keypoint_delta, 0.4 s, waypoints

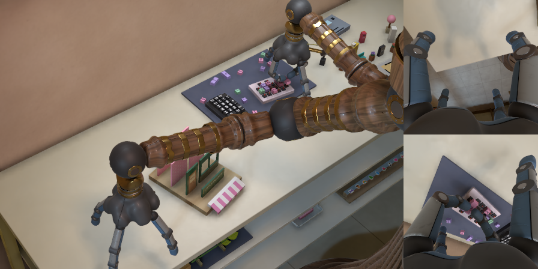R 337 1410 1655, -1 100 0, -87 -1 -48, 8, tips 0 -13 163, 131 0 170, 0 14 163, -122 0 174. L -131 1312 921, 0 100 0, 39 0 92, 195, tips 0 110 179, 110 0 179, 0 -110 179, -110 0 179. Base. Camera 1469, 2 72 70, 100 -3 0

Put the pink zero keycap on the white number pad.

R502501500496500496510501504t500504497i501500499m499494496r500500500 L499500500 B500500500
